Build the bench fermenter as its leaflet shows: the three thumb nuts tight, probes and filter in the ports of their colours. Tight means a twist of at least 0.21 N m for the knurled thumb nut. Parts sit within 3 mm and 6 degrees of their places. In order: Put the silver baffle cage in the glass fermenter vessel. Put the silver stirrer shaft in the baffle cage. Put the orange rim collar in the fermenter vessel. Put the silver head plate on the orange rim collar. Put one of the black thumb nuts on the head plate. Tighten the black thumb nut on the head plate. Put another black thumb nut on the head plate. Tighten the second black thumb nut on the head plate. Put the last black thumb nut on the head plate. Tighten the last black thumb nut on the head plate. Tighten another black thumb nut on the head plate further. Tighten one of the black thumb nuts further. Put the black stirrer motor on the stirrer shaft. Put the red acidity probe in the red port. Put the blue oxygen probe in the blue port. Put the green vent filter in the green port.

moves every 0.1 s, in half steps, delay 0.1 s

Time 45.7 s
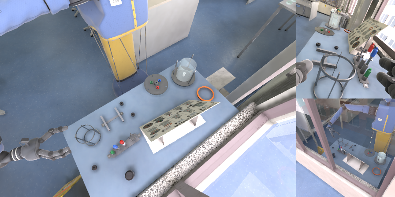C565 R393686276589526537544469416121t500428677i515571678m485571678e306596358

R494506515497500507500
R496500513495498505500
R501490508494498503500
R504484501494498503500
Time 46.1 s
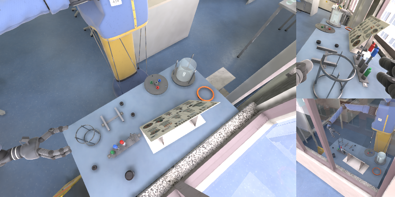C565 R392688278588530537545469417121t500428677i515571678m485571678e305596358

R504484501492498503500
R505488503492498503500
R503488506492498503500
R509482507483494509500
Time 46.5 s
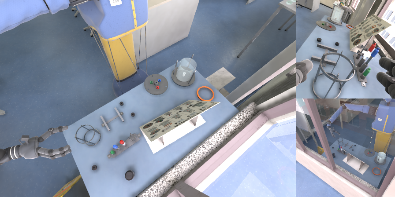C565 R392687278587533536547466418121t500428677i515571678m485571678e305595358

R515476508468488517500
R520472511459484522500e505486495
R522470515453480525500e498494502
R523474517450474530500e498496502
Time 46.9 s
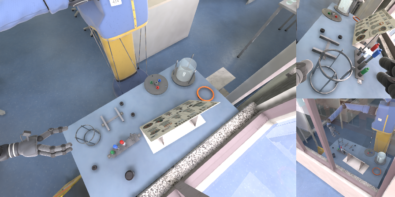C565 R395683279579552532558454433121t500428677i515571678m485571678e303594361

R524476514450470532500e505494495
R526478514452466532500e510498488
R528480514456464533500e515486481
R528484514459464535500
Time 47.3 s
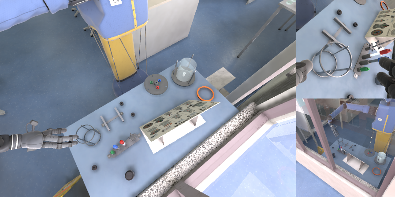C565 R399680282561575525577450462121t500428677i515571678m485571678e303594361

R530484514459462537500
R529488516463460538500
R529492516468458539500
R529498516472458539500
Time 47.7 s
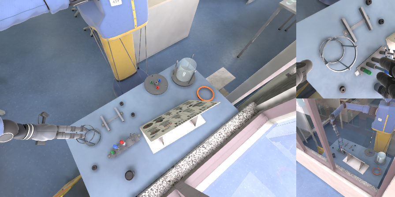C565 R404678284533593514594467500121t500428677i515571678m485571678e308589357

R526504514479464534500e554452457
R520508513484470529500
R514510510489478522500
R507514509494486515500
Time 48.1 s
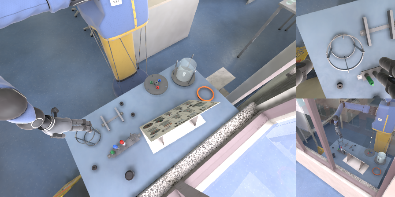C565 R409679286507600503595493530121t500428677i515571678m485571678e318579348

R503508506497494507500
hold
hold
hold
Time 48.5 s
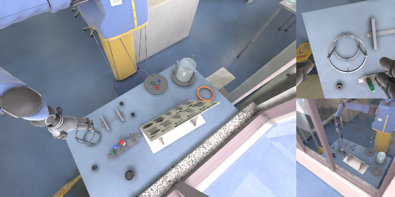C565 R409682286500600500593500536121t500428677i515571678m485571678e322578345

hold
R503512504500498500500
R503530506
R503546508500496500500
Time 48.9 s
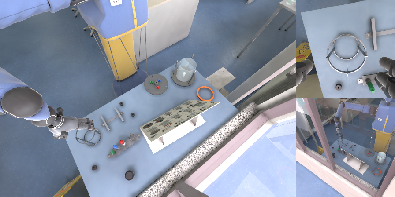C565 R410684287500600500593500537121t500428677i515571678m485571678e322578345

R503554508
R503554506500498500500e505512493
R503546504e507508493
R501536504e503510495
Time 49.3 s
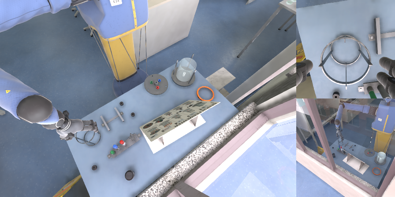C565 R410696287499600501592500538121t500428677i515571678m485571678e324581344

R501528504e500512498
R501514504e498506500
hold
hold
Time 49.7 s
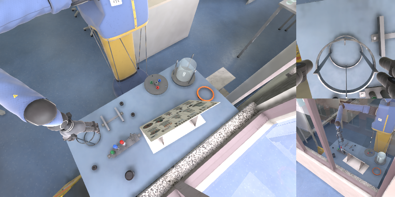C565 R410701287499600500592500538121t500428677i515571678m485571678e325582343

hold
R500498502t500506500i500497500m500497500
R500500502498500500500t500513500i500489500m500489500
R500500502i500489500
Ri500490500m500490500
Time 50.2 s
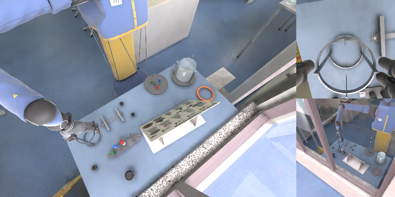C565 R410702287499600500592501538107t500436677i515565678m485565678e324582343

Rt500495500i500502500m500501500
Rt500499500i500499500m500499500
Rt500505501i500497501m500496501
Rt500511500i500491500m500491500
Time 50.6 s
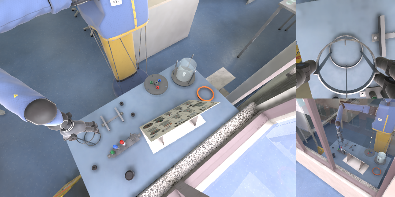C565 R410702287500600499592501539105t500435677i515563678m485563678e324582343

Ri500491500m500491500
R501494504i500491500m500491500
R501478504t500509500
R503456504
R507430509t500510500
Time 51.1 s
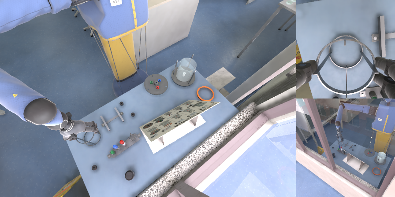C565 R410699287500600499592501539102t500437677i515561678m485561678e324581344

R517412516
R535408529e508470499
R553412542e523462490
R569422552e530460485
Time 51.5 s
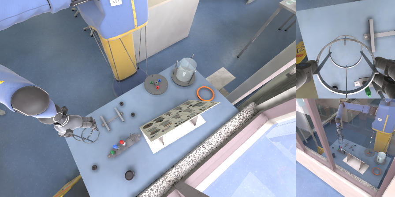C565 R413684290500600499592500538101t500437677i515561678m485561678e323578345

R575432557e539464480
R578440561e544450481
R578444563e550438484
R581448565e552442484
